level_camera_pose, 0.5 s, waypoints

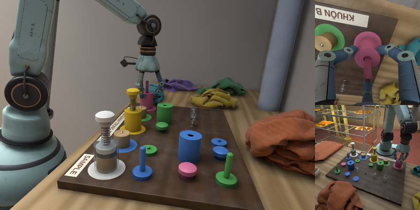R -34 215 808, 0 100 0, 48 0 87, 46, tips 0 -31 146, 26 15 146, -28 16 146. Base. Camera 297, 1 31 95, 100 -4 0
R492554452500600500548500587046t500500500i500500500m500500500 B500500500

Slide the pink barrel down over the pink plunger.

R492555452500600500548500587033t500501499i499499499m501499499
